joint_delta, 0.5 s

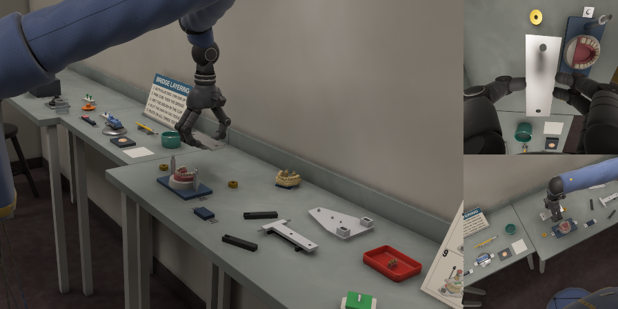R joints 118 22 -117 109 -67 18 -10, 712 -41 920, 1 0 -100, -100 -8 -1, 45, tips 0 -35 159, 15 32 160, -15 32 160. Torso joints 587. Camera -22 -1300 1413, 52 78 -34, 84 -54 4

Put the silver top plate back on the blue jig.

R522571504635496473557485t500507498i500493498m500494498
